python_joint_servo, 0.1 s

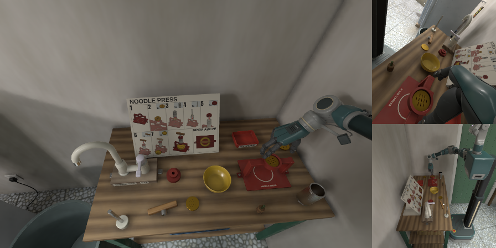R joints 71 71 -91 72 128 -78 -101, 454 -393 980, -6 0 -100, -6 100 1, 96, tips 15 -12 123, 24 105 125, 6 106 126, -10 40 66, -21 39 59. Torso joints 823. Base. Camera 132 -12 1543, 66 -5 -75, -7 -100 0
arm.servo_j([1.243, 1.240, -1.581, 1.265, 2.226, -1.368, -1.771])
arm.gripper.move(0.096)
arm.move_thumb(0.015, -0.012, 0.123)
arm.move_index(0.024, 0.105, 0.125)
arm.move_middle(0.006, 0.106, 0.126)
arm.move_ring(-0.010, 0.040, 0.066)
arm.move_little(-0.021, 0.039, 0.059)
torso.move(0.823)
base.move(0.000, 0.000, 0.000)

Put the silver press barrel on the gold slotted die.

arm.servo_j([1.244, 1.248, -1.580, 1.274, 2.229, -1.360, -1.755])
arm.move_thumb(0.015, -0.008, 0.124)
arm.move_index(0.024, 0.104, 0.125)
arm.move_middle(0.006, 0.105, 0.126)
arm.move_ring(-0.010, 0.040, 0.065)
arm.move_little(-0.021, 0.039, 0.060)
